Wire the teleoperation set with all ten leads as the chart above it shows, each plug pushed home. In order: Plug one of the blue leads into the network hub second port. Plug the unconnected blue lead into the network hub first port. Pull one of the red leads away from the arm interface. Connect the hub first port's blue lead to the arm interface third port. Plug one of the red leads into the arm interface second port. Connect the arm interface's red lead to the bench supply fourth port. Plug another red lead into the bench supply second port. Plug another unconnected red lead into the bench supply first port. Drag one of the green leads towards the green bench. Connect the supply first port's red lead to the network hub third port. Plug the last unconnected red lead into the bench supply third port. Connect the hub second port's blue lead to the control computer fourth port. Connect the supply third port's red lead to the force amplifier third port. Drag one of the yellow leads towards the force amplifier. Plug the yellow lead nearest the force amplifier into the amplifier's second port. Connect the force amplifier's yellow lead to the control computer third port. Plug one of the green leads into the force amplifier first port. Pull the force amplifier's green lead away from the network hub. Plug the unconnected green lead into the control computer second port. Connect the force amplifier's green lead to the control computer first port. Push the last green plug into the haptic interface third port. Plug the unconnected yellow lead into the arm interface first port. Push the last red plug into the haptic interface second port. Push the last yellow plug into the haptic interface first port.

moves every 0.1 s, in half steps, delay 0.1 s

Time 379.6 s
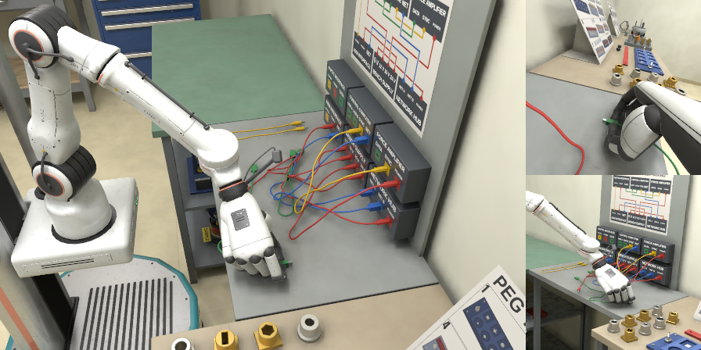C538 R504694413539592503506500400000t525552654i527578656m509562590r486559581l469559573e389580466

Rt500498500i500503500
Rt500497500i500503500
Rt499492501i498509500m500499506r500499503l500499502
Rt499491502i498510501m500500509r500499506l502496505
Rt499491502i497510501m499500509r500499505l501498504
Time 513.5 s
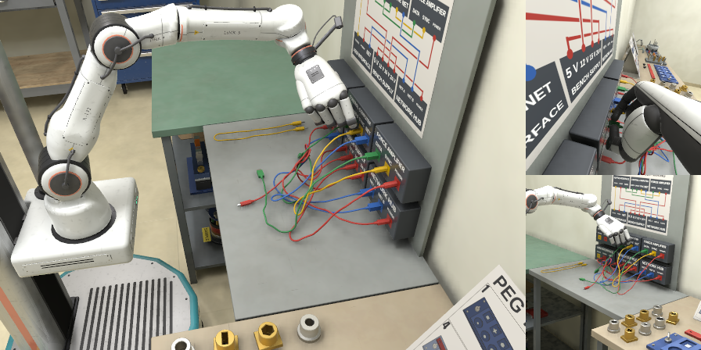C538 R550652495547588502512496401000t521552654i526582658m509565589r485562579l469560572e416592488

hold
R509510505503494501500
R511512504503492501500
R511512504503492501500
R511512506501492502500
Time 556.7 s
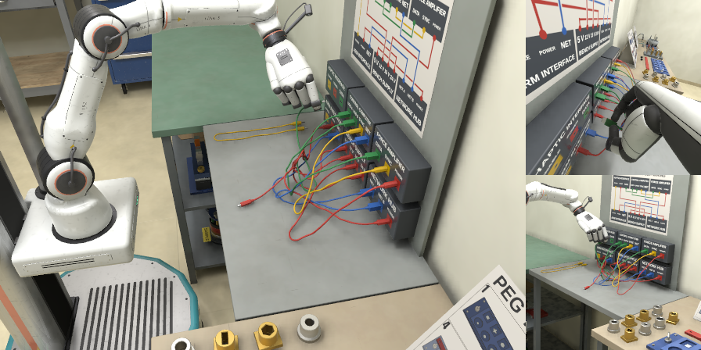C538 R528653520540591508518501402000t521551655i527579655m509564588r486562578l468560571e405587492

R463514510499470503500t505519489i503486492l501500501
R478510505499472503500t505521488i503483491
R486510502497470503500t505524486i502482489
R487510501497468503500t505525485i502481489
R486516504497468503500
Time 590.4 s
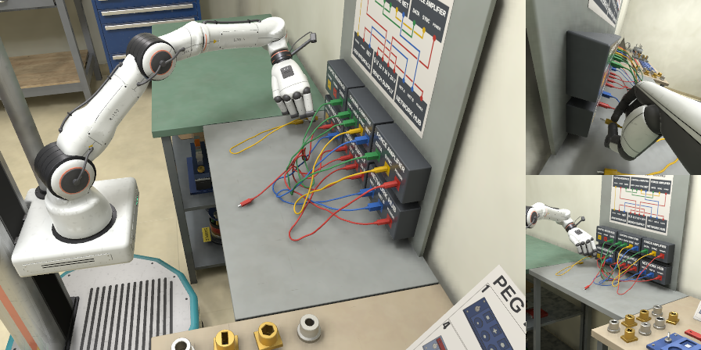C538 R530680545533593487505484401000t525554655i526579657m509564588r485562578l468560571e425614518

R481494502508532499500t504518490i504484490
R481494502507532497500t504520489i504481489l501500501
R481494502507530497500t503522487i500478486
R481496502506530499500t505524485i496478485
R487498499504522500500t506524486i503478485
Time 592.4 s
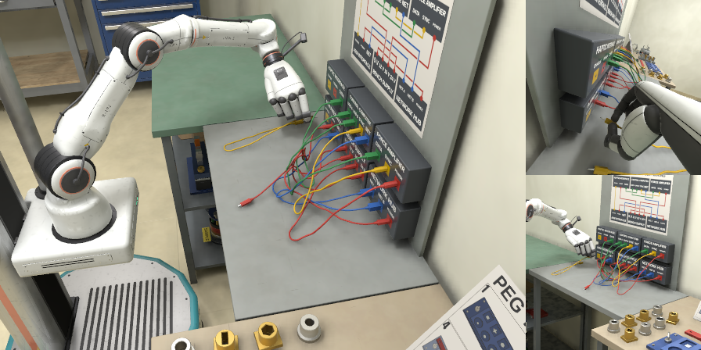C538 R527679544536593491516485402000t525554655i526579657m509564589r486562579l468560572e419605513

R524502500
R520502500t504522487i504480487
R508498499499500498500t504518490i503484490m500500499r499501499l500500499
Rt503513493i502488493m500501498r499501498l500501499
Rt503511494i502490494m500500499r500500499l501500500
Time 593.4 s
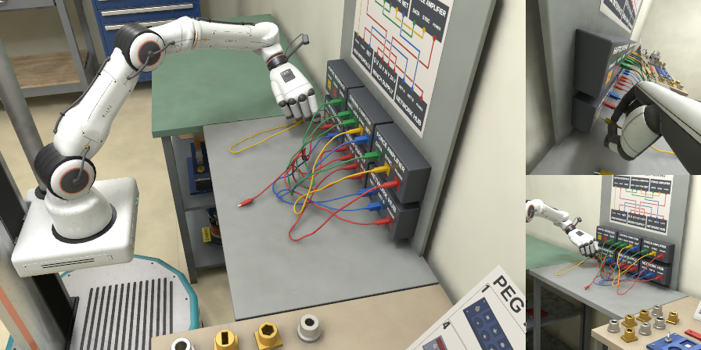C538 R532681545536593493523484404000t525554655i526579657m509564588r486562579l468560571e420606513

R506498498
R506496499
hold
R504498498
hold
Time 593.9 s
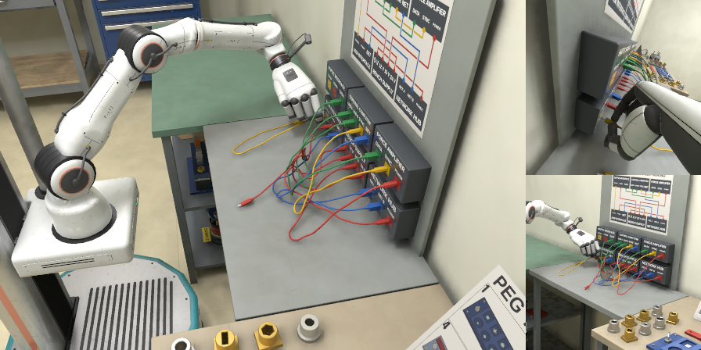C538 R534680545536593493523484404000t525554655i526579657m509564588r486562579l468560571e422607514

hold
Ri502490495m500500501r500499500l501500501
hold
Rt502511494
R500496500
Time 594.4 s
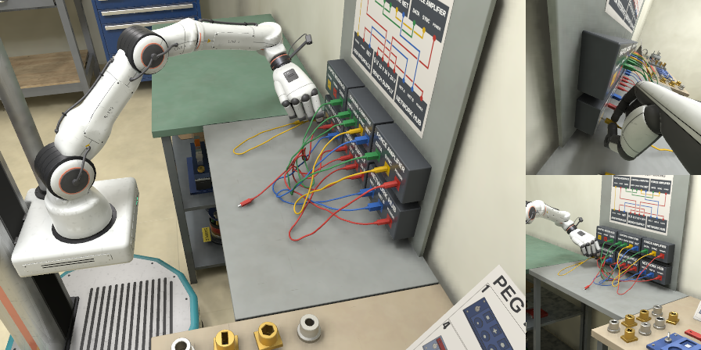C538 R534681545536593493523484404000t525554655i526579657m509564589r486561579l469560572e422608514

R503496501501502502500
R505496502500504504500t503514493i503488493
R512496502498506505500t503516491i503485491
R514494503500504504500t504519490i503483490
R514496503t504520489i503480488
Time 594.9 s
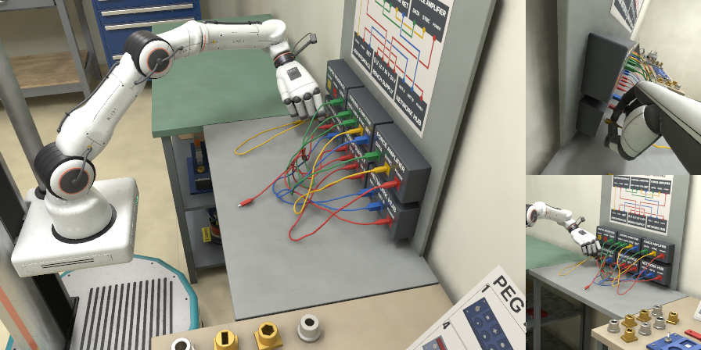C538 R536680546533594491520484403000t524554655i526579657m509564589r486561579l469560572e424611516

R514496503500500500500t505523487i504479487
R516498502t506524486i505478485
R514498503t504523486i504477485
R507498501i504477485
hold
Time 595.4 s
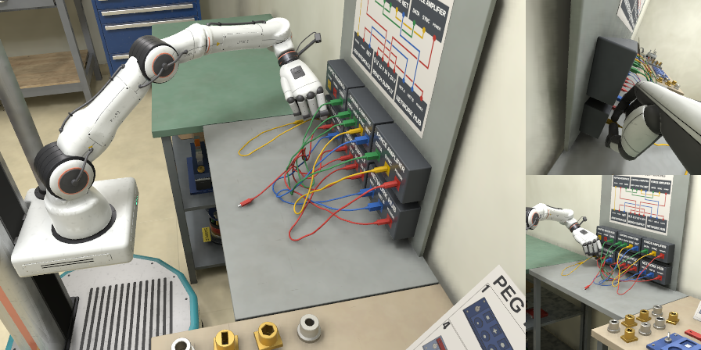C538 R538680546532594491519484403000t523555654i526580657m509564589r486561579l469560572e427615517

hold
Rt502512494i502487493
Rt501500500i500499500
Rt500499500i500501500
Rt501498500i501501500
R502502499499500503500t500497500i500502500
R499500498t500497500i500502500
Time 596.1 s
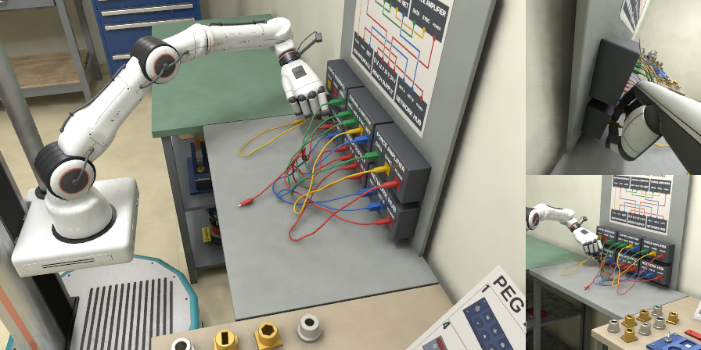C538 R539680546533594491520484403000t523554654i526581657m509564589r486561579l469560572e427616517

Rt501495500i499505499m500499506r500498505l501498504
Ri499505499m500499508l500498504
Ri499503499m500499508r500497509l501497508
Ri499500500m500500508r500499506l500499505
R497498497i500499500m500499507r500500505l501500505
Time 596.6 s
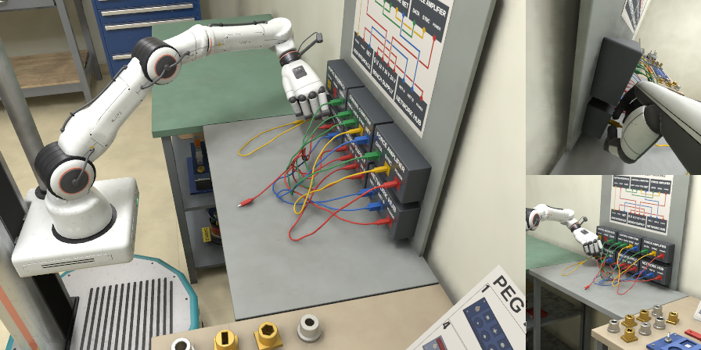C538 R539680547532594491520484403005t524548654i525587656m509563597r486558587l469556579e428616517

Rm500498505r500500503l501500502
R495496498i500499500m499500503r500500503l501500502
Rm499501502r500500503l500500502
R492496497m500501502r500499502l500500502
R489494496r500499502
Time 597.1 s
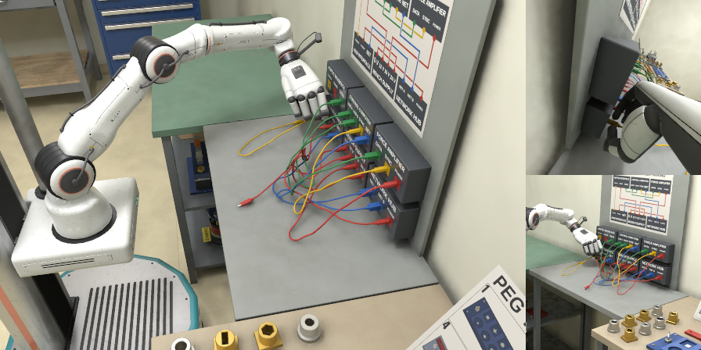C538 R538680546532594491520484403005t524548654i525587657m509561604r486558592l469556583e427616517

R481486495501500497500m500500501l501499501
R468482492502500495500
R461480491502500495500
R458478490501500493500
R468484492501502493500
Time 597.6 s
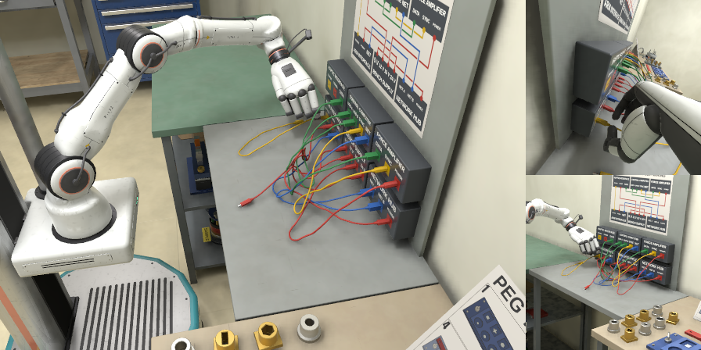C538 R531676545536593492520484403005t524548654i525586657m509562605r486557594l470556584e421607514

R485492496
hold
R499498498
hold
R492478497i500499500
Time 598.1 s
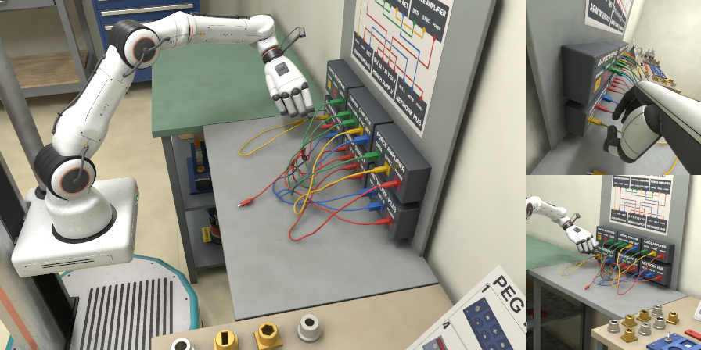C538 R528675544538592492518484403005t524548654i525586657m509562605r486557594l470556584e418603512

R485442496
R481410495
R477400492
R475408487
R474424476500496500500
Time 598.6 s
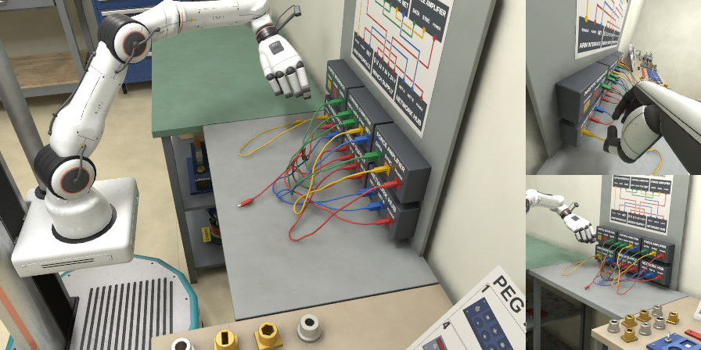C538 R524656543538592492519484403005t524548654i525586657m509562605r486557594l470555584e413599510

R477452471501488502500
R484478474501476502500
R491492478500468500500
R491498480501466502500
R489500479501466502500
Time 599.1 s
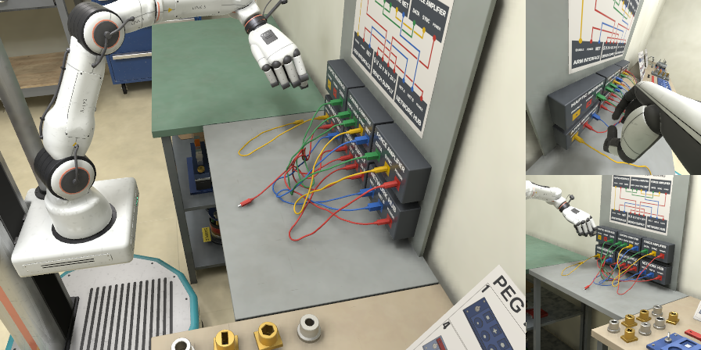C538 R520648538537593500538485409005t524548654i525586657m509562605r486557594l470555584e403588499

R490502476503466501500
R488502472503466501500
R488504472503464501500
R487506471503464501500
R487508471503466501500
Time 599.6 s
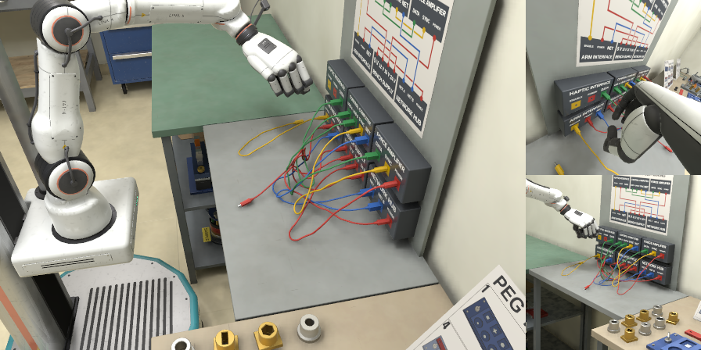C538 R517649532533593514566487426005t524548654i525586657m509562605r486557594l470555584e389581485

R487506471503466501500
R487506471503466501500
R489506470503466501500
R489508470503466501500
R489508470503466501500
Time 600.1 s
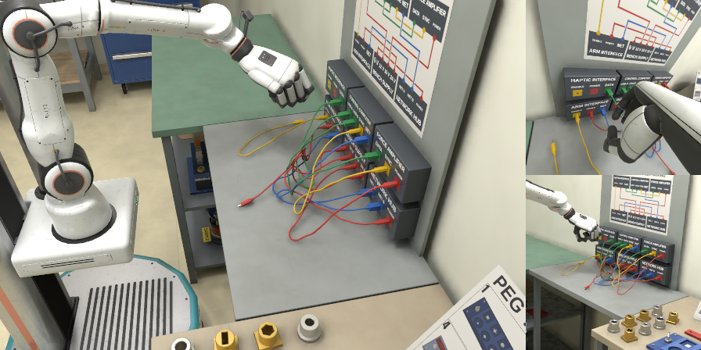C538 R514652525525593525587489452005t524548654i525586657m509562605r486557594l470555584e377578475

R487508471503464501500
R491506473503466501500
R492506475502472499500
R492504477502474499500
R492506477501474502500
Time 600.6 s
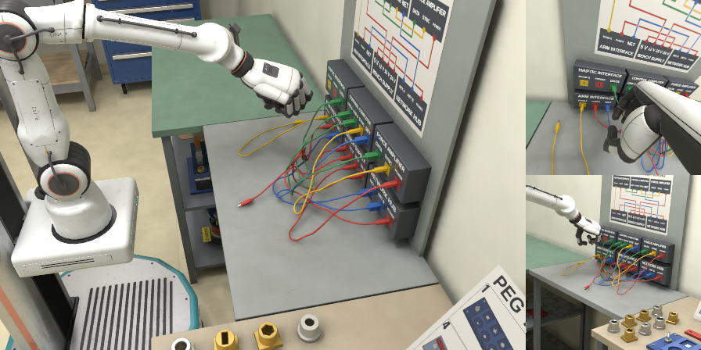C538 R511654519516593533598490480005t524548654i525586657m509562605r486557594l470555584e371578471

R494506476501474502500
R494506476503472501500
R492508475503470501500
R492508475503470501500
R490508476503468503500
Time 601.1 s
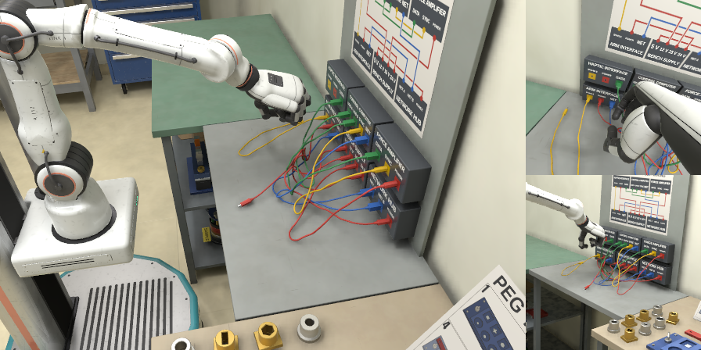C538 R508656513506593536599491507005t524548654i525586657m509562605r486557594l470555584e372578471

R489508474503466503500
R491508473501464502500
R491508473501464502500
R491510473501466502500
R489510474499466503500
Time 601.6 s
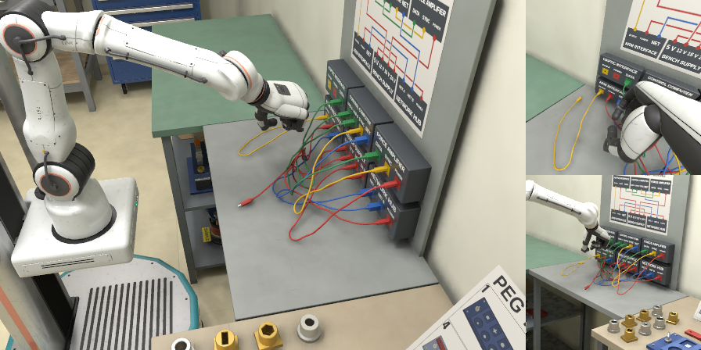C538 R505658506493593537592492539005t524548654i525586657m509562605r486557594l470555584e381578471

R489508474500464504500
R489508474500464504500
R489510474499466503500
R489510474497466503500
R489510474498464505500
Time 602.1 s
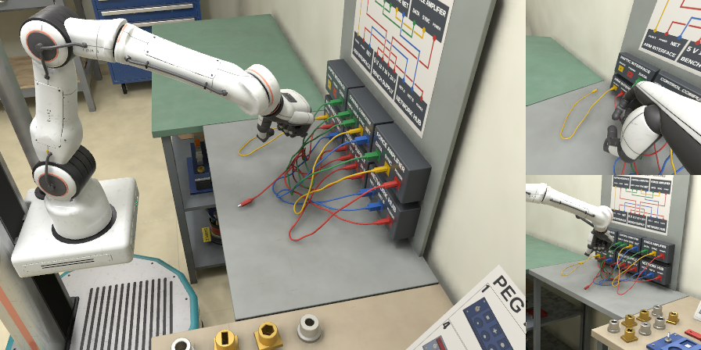C538 R502661499481593532574493566005t524548654i525586657m509562605r486557594l470555584e393580468

R489510474498464505500
R489510474499464503500
R488510477499464503500
R487510475498464505500
R487510475496466506500
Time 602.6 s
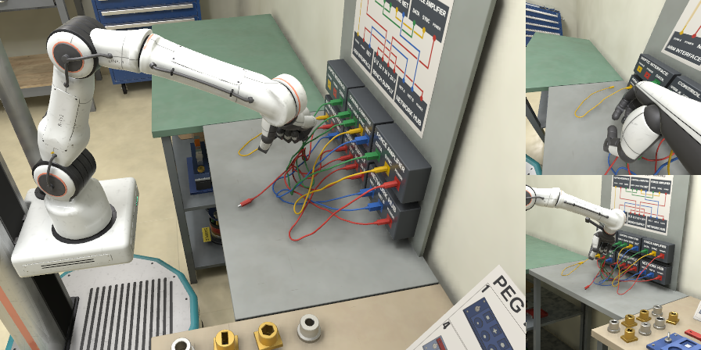C538 R500663493472593523551494586005t524548654i525586657m509562605r486557594l470555584e406585465

R488510477497466503500
R488510477497464503500
R487510475498464505500
R488510477498464505500
R488510477495464504500
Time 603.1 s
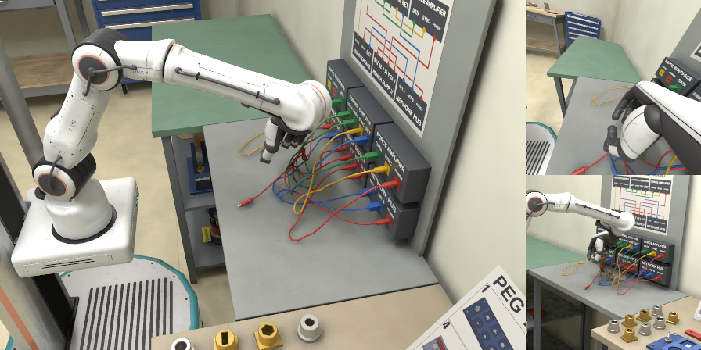C538 R496666485465593510517496599005t524548654i525586657m509562605r486557594l470555584e417591463

R485508476495464504500
R485508476495466504500
R488510477495466504500
R487510480496464506500
R488508483496464506500
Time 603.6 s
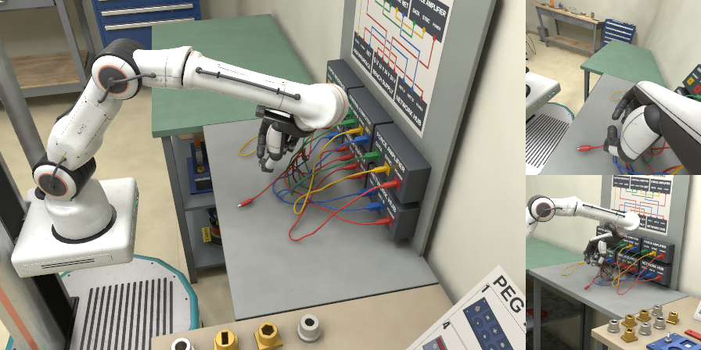C538 R493669478464593496484498599005t524548654i525586657m509562605r486557594l470555584e425596463

R492508486497472503500
R492510486497478503500
R492512486495480504500
R493520488497482503500
R493546490496488502500
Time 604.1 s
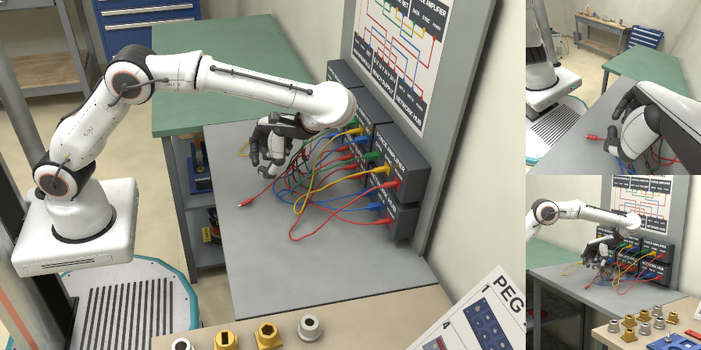C538 R491672473464592486461499592005t524548654i525586657m509562605r486557594l470555584e430600464

R493564490498496501500
R495544493
R497510497
hold
R498498501
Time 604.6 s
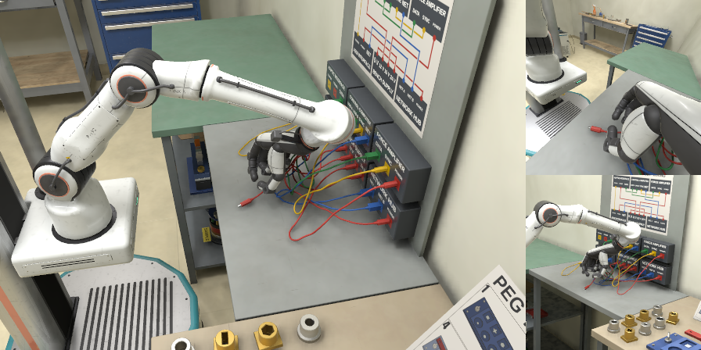C538 R490681472464592484457499590005t524548654i525586657m509562605r486557594l470555584e432602464

R495502498
R479512487500492500500
R466522477499486498500
R466528477499488498500
R476528484500490500500
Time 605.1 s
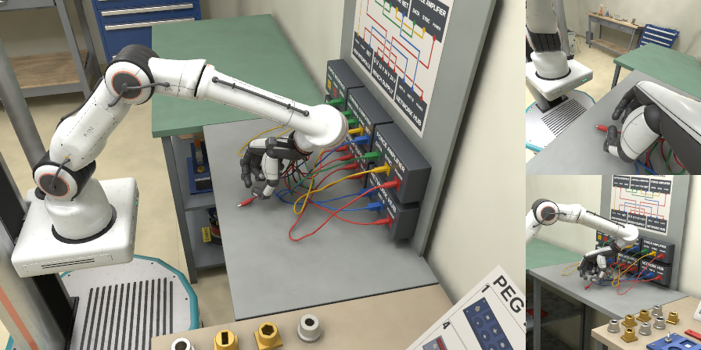C538 R486685468466592481452500588005t524548654i525586657m509562605r486557594l470555584e430600464

R488530492
R495528498
R497524499
R497518499
R498510501
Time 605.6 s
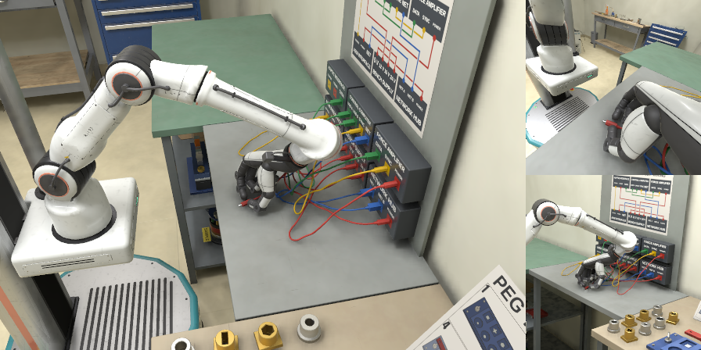C538 R483693467466592480449500586005t524548654i525586657m509562605r486557594l470555584e430601464

hold
hold
R500502500
R503502501t500504501i501495501
hold
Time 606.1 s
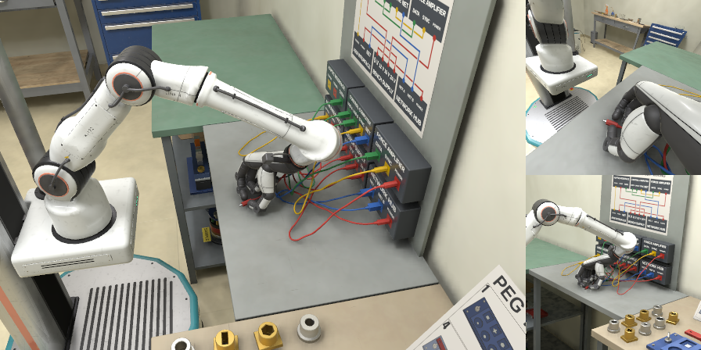C538 R484694467466592481449500586004t525548654i525585656m509562605r486557594l470555584e430601464

Ri500495500
R497504499t499498500i499500500
Rt499503498i500495498m500500499r500500498l500500499
Rt500509496i502491495m500500495r500500496l501500496
Rt501513495i503487494r500500496
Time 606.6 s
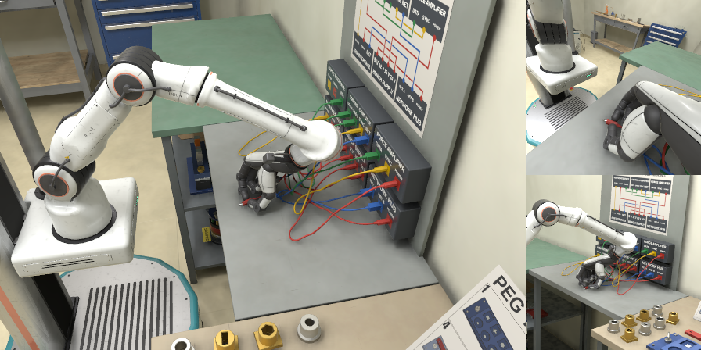C538 R484694467466592481449500586000t525551654i526580656m509561604r486557593l470556584e431601464

Rm500500495r500500496l501501496
Rm500500496r500500496l501501496
R496500500t501515494i501486493m500500496r500500496
R491488499500504500500t502522489i503480488m500500496r500501496l500501497
R484474503500508500500t503524488i504479487m500500496r500501496l500501497
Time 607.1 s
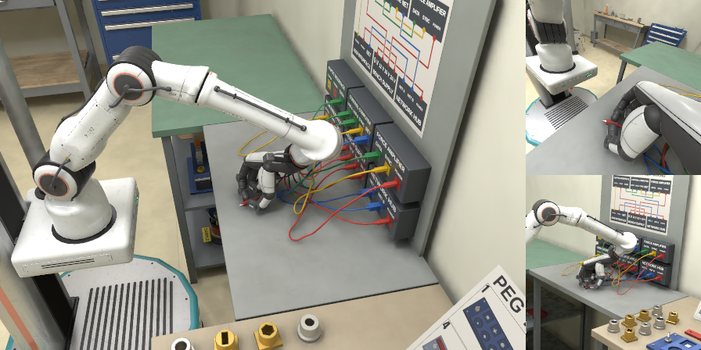C538 R484693467466592480449500586000t525552654i526578656m509562597r486557586l470557577e430601464

R468466522500512500500t503522488i504479488m500500496r500501496l500501497
R454466544500516500500t503518491i504483491m500500496r499501496l500501497
R453472553500516500500t503516492i503485492m500501496r499501497l500501497
R462476553502520499500t503518491i504483490r499502498l500501498
R474482550502526499500t503521489i504481488m500502498l500501499
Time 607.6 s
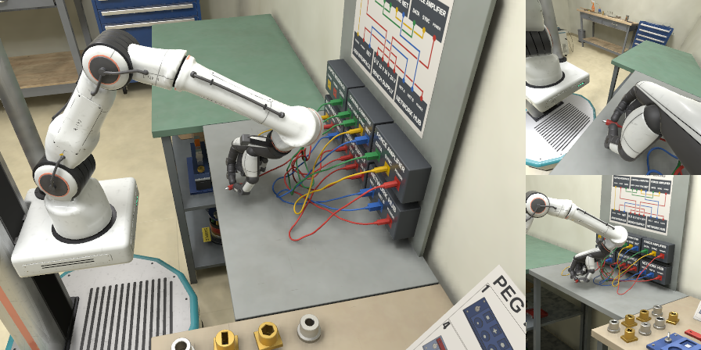C538 R474686476464592484461501592000t524553654i526578656m509562590r486558581l469559573e420593466

R483486547502532499500t504523487i505479486r500502499
R486488548502536499500t504524487i505478486r500502499
R485486550502536499500
R486486554502536499500
R490486557502536499500
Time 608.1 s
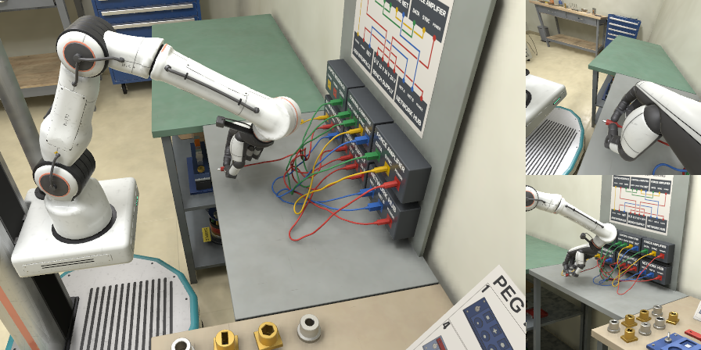C538 R469682491461592496491501600000t524553655i526578656m509564589r486561579l469560572e408586468

R496488556503536497500
R501490554503536497500
R506490554501536497500
R511490556501536497500
R514490557503536497500
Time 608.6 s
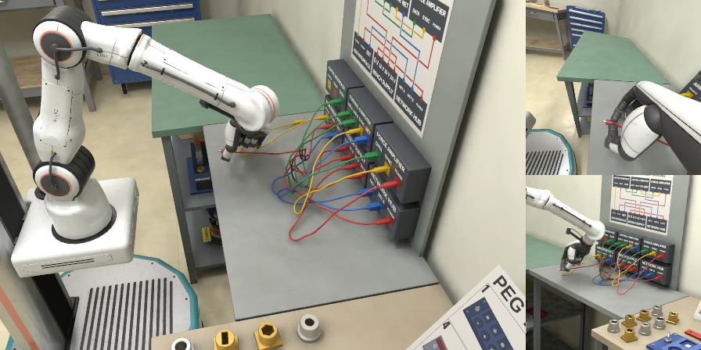C538 R469680507461592509525501597000t524553655i526578657m509564589r486561579l469560572e397582470

R514492557503536497500
R515490555501536497500
R519490555501536497500
R527490552502536495500
R533490547502536495500
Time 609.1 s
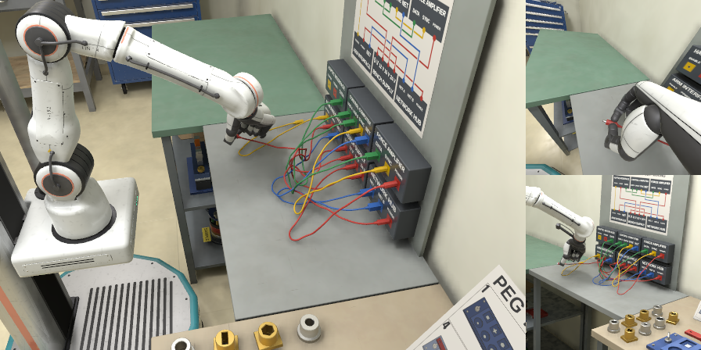C538 R474678523466592521555501584000t524553655i526578657m509564589r486561579l469560572e389579472

R538490542500536496500
R542490543501536497500
R542490543501536497500
R545490544500538496500
R545488544502536495500
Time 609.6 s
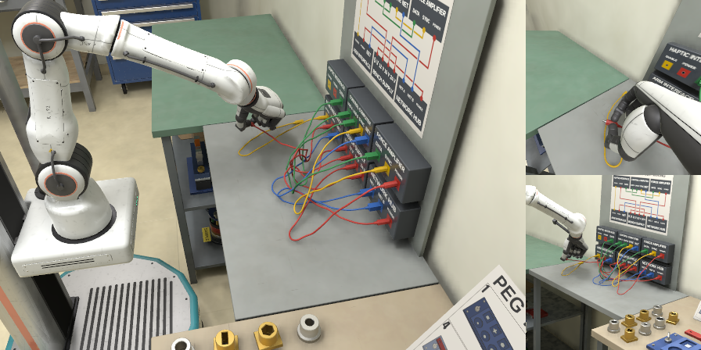C538 R485676535474592530577502564000t524553655i526578657m509564589r486561579l469560572e385579474

R541488539502532495500
R524492525500522496500
hold
hold
R500498500t503522487i504479486
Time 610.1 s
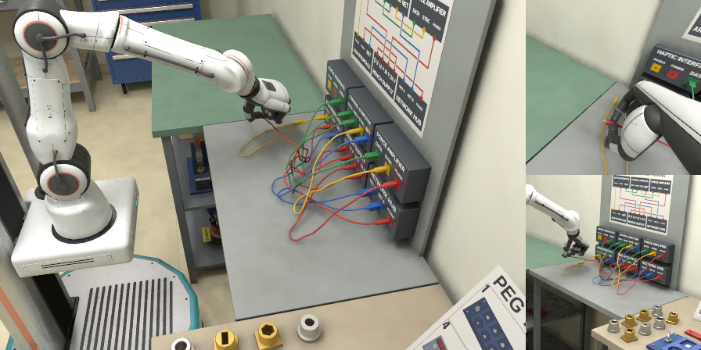C538 R493675543483592535590500544000t524553655i526578657m509564589r486561579l469560572e385579475

Rt503518490i504483489m500501499r499501498l500501499
Rt502514493i503487492m500501497l500501498
Rt501511495i502490494m500501498l500500499
R502500499m500499500r500501500
Rm500499502r500500501l501499501
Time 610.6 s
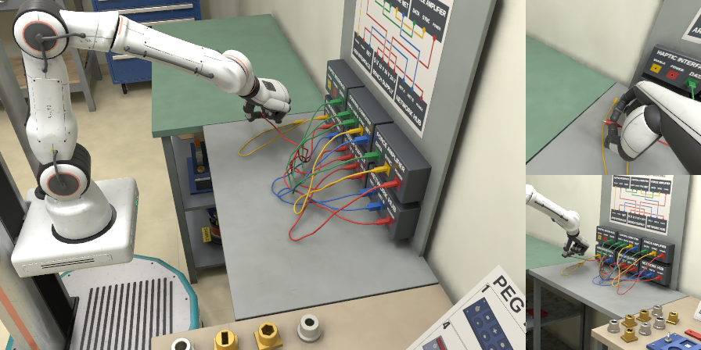C538 R493675544483592535590499544000t524553655i527578656m509565586r485561578l468560571e385579475

R499500498
hold
hold
R499482498
R499468498
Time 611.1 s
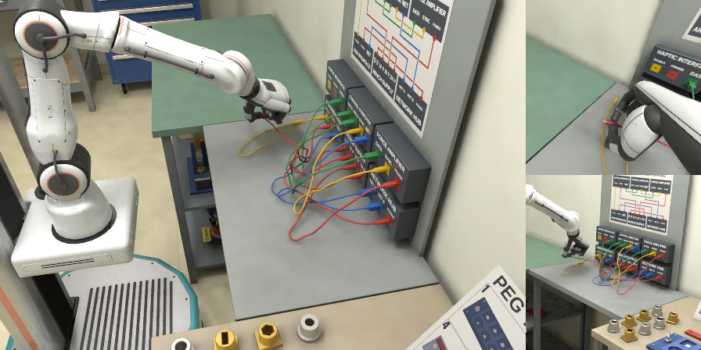C538 R493675544483592535590500544000t524553655i527578656m509564588r485561579l468559571e385579475

R501464497t502512494i502488494l501500501
R506472498500502500500t502511494i502490494
R506480498500514500500
R503486497500528500500
R505488496500534500500t502512494i501488494m500500501
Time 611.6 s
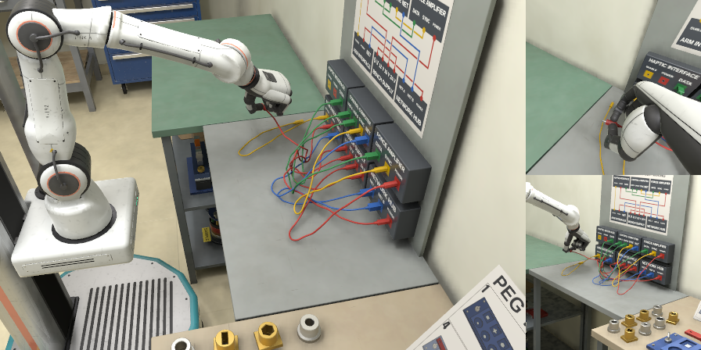C538 R495668543486592536593500537000t524553655i528578656m509564588r485561579l469560572e382578474

R507486495500534500500t502515492i501486492
R508486494500534500500t502517491i502484491
R508484494500536500500t503520489i504482489
R509484496499534498500t503522488i504480487
R509484496497534499500t504524486i505478485
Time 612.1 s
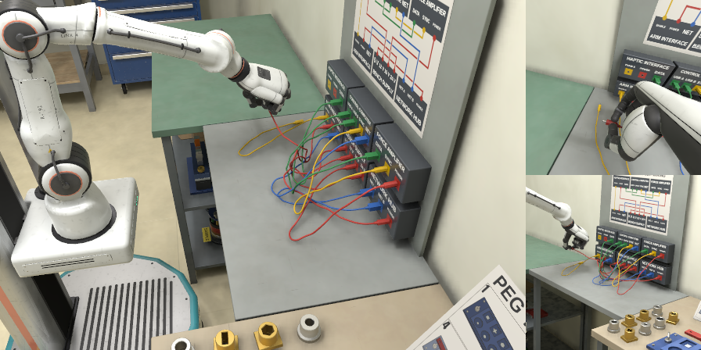C538 R498664542498592540600500505000t524553654i526578656m509564589r485561579l469560572e375578473

R511484495498534501500
R511484495500534500500
R511486495499534498500
R511486495497536499500
R513486494498536501500
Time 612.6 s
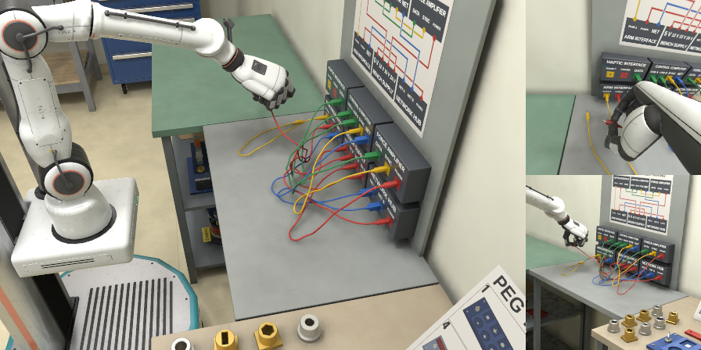C538 R501660541511592539596500472000t524553654i526578656m509564589r485561579l469560572e373578473

R514488496498534501500
R514488496499534498500
R513488494499534498500
R513488494498534501500
R511490495498534501500
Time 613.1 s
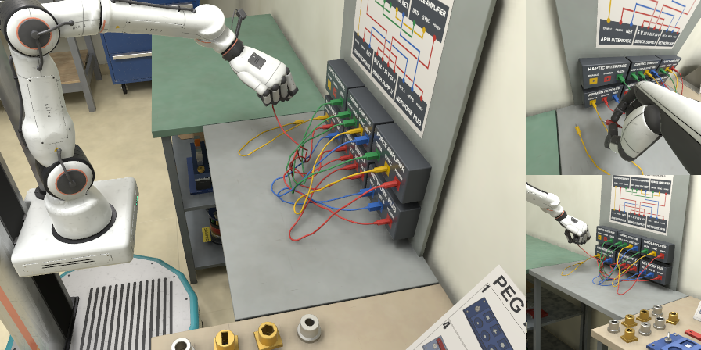C538 R506656540523591533582500442000t524553654i526578656m509564589r485561579l469560572e378578476

R512492497498534501500
R514492496499534503500
R514492496499534503500
R513492494499534503500
R514492496501534502500
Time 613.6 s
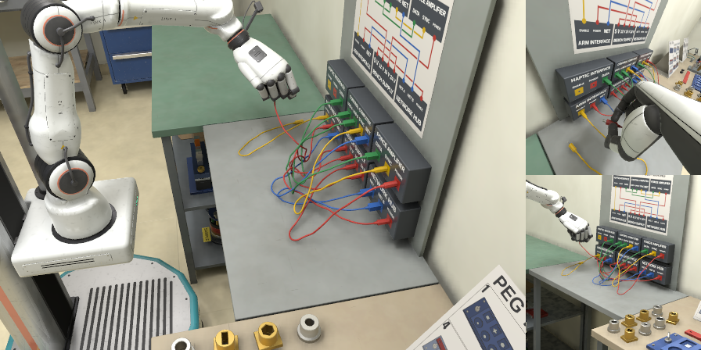C538 R510654538531592524559501419000t524553654i526578656m509564589r485561579l469560572e386580483

R514494496500536500500
R515494494498536501500
R515494494499534503500
R515494496499534503500
R515496496499534503500
